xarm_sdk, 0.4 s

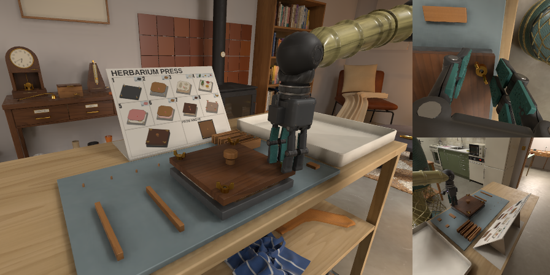R 578 -299 906, -1 0 -100, -71 70 0, 42. Base. Camera 539 235 1140, 39 -86 -34, -91 -42 1
arm.set_servo_cartesian([578.4, -299.3, 906.4, 179.9, -0.4, -134.7])
arm.set_gripper_position(316)
base.move(0.0, 0.0, 0.0)

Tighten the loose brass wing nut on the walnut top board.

arm.set_servo_cartesian([578.6, -299.6, 906.5, 179.9, -0.3, -140.9])
arm.set_gripper_position(111)
base.move(0.1, 0.0, 0.0)
